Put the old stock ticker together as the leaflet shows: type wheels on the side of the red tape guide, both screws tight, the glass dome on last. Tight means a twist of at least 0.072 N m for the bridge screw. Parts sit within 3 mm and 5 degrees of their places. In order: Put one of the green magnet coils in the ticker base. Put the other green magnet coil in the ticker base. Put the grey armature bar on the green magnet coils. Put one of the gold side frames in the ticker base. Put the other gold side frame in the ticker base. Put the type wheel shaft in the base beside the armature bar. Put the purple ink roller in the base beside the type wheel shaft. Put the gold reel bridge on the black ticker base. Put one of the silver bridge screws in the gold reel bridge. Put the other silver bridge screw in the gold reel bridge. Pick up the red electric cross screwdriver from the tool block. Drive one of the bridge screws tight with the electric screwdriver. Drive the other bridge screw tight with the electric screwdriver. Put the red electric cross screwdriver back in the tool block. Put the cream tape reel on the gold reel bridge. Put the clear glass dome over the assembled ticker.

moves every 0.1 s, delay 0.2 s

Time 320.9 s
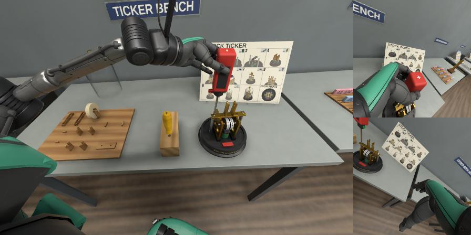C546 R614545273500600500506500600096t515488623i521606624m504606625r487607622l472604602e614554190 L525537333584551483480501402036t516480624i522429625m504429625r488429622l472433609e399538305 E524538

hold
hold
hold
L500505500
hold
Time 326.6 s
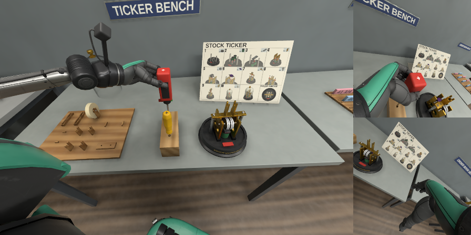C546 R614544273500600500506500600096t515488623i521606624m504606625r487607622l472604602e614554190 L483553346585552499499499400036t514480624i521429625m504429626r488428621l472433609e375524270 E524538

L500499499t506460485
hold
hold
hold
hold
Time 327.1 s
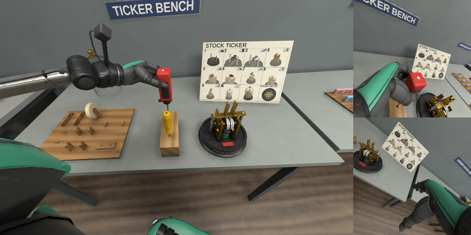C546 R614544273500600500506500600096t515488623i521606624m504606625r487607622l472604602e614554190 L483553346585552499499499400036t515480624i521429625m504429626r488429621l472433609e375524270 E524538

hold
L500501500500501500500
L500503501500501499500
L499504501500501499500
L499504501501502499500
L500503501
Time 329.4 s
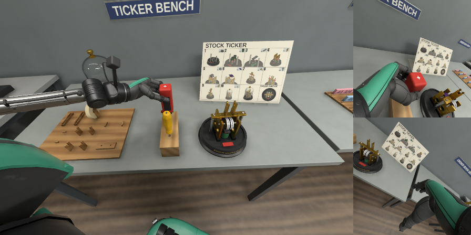C546 R614544273500600500506500600096t515488623i521606624m504606625r487607622l472604602e614554190 L483570347586551497497500400036t516480624i521429625m504429625r488429621l472433609e376527273 E524538

L500502499499499501500
hold
hold
hold
hold
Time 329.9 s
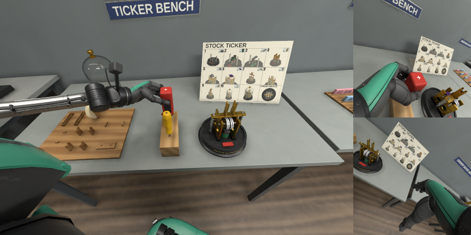C546 R614544273500600500506500600096t515488623i521606624m504606625r487607622l472604602e614554190 L483571347586551498497500400036t517480624i521429625m504429625r488429621l472433609e376528273 E524538

hold
hold
hold
Lt502460485m500512496
hold
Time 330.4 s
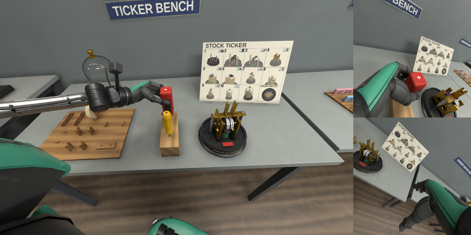C546 R614544273500600500506500600096t515488623i521606624m504606625r487607622l472604602e614554190 L483571347586551498497500400036t517480624i521429625m504429625r488429621l472433609e376528273 E524538

hold
hold
hold
hold
hold
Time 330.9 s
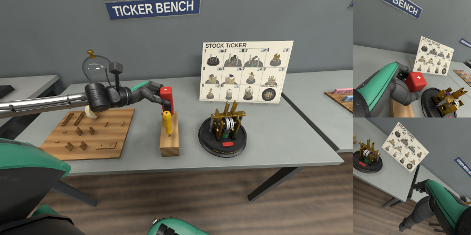C546 R614544273500600500506500600096t515488623i521606624m504606625r487607622l472604602e614554190 L483571347586551498497500400036t516480624i521429625m504429625r488429621l472433609e376528273 E524538

hold
hold
hold
hold
hold
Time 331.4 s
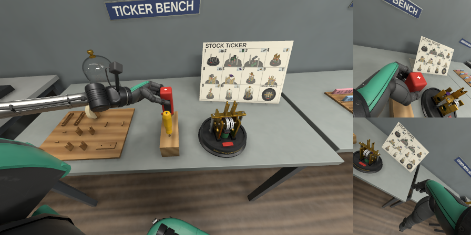C546 R614544273500600500506500600096t515488623i521606624m504606625r487607622l472604602e614554190 L483571347586551498497500400036t516480624i521429625m504429625r488429621l472433609e376528273 E524538

hold
hold
hold
hold
hold
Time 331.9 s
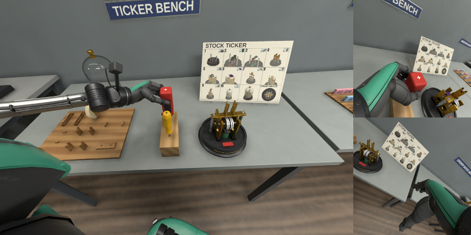C546 R614544273500600500506500600096t515488623i521606624m504606625r487607622l472604602e614554190 L483571347586551498497500400036t516480624i521429625m504429625r488429621l472433609e376528273 E524538

hold
hold
L500499500500500500500
hold
hold
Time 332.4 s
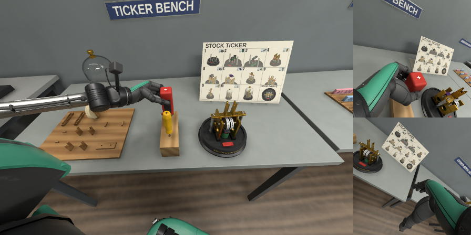C546 R614544273500600500506500600096t515488623i521606624m504606625r487607622l472604602e614554190 L483571347586551498497500400036t516480624i521429625m504429625r488429621l472433609e376527273 E524538

hold
hold
L500499500
Lt502460485
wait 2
Lt501473493i500514497m501508498r500502500
Lt500493499i500503499m500502499r500501500
Lt500501500i500499500m500499500r500499500l500499500
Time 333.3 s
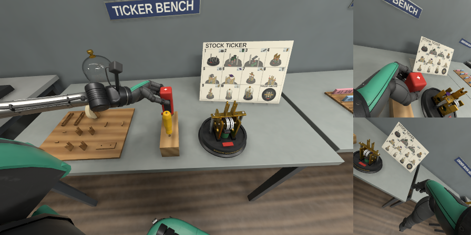C546 R614544273500600500506500600096t515488623i521606624m504606625r487607622l472604602e614554190 L483571347586551498497500400036t515480624i521429625m504429625r488429621l472433609e376527273 E524538

Lt500501500i500499500m500499500r500499500l500498500
Lt500501500i500498500m500498500r500498500l500497500
Lt500501500i500498500m500498500r500497500l500497500
Lt500506499i500493500m500494500r500493500l500491500
Lt500509500i500489500m500489500r500488500l501487500
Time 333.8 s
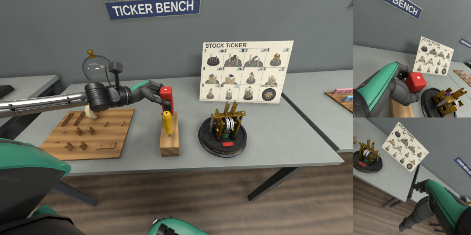C546 R614544273500600500506500600096t515488623i521606624m504606625r487607622l472604602e614554190 L483571347586551498497500400042t515483625i521426625m504426626r488426622l472430609e376527273 E524538

Lt500507500i500492500m500492500r500492500l501490500
Lt500503500i500497500l501495500
Ll500496500
Lt500499500
L496499500
L486494500499500500500
